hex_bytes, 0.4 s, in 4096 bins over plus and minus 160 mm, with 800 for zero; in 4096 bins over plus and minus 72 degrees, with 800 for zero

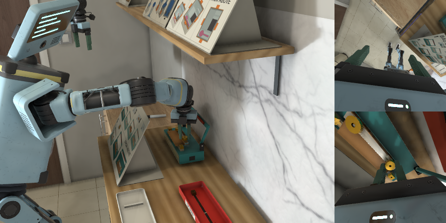R 42 704 1423, 0 100 1, 98 0 -19, 26. L -443 344 1774, 0 100 0, 67 0 -75, 110. Base. Camera 799, -2 38 93, 100 5 0

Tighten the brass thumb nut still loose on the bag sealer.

800800800803802802A16800800800800800800000800800800
